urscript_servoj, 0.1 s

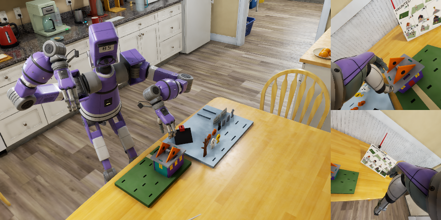R joints 152 60 -65 106 -89 115 -128, 419 -275 497, 0 0 -100, 99 -15 0, 96, tips 15 -12 123, 21 106 124, 4 106 125, -13 107 122. L joints 102 41 -69 123 43 -99 78, 516 111 193, 6 1 -100, -99 -13 -6, 47, tips 15 -16 125, 24 -78 126, 6 -78 126, -10 -41 64. Torso joints 403. Base. Camera 1500 -506 1111, -71 44 -55, 56 83 -5
servoj([2.6503, 1.0454, -1.1381, 1.8527, -1.5555, 2.0121, -2.2292]) # right
rq_move(0) # right
set_thumb([0.015, -0.012, 0.123]) # right
set_index([0.021, 0.106, 0.124]) # right
set_middle([0.004, 0.106, 0.125]) # right
set_ring([-0.013, 0.107, 0.122]) # right
servoj([1.7745, 0.7210, -1.2092, 2.1481, 0.7568, -1.7271, 1.3535]) # left
rq_move(129) # left
set_thumb([0.015, -0.016, 0.125]) # left
set_index([0.024, -0.078, 0.126]) # left
set_middle([0.006, -0.078, 0.126]) # left
set_ring([-0.010, -0.041, 0.064]) # left
set_torso([0.403])
set_base([0.000, 0.000, 0.0000])

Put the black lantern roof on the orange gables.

servoj([2.6507, 1.0452, -1.1381, 1.8530, -1.5558, 2.0129, -2.2292]) # right
servoj([1.7284, 0.9496, -1.1912, 2.2754, 0.8202, -1.5431, 1.2146]) # left
rq_move(123) # left
set_thumb([0.015, -0.015, 0.125]) # left
set_index([0.024, -0.079, 0.126]) # left
set_middle([0.006, -0.079, 0.126]) # left
set_ring([-0.010, -0.040, 0.066]) # left
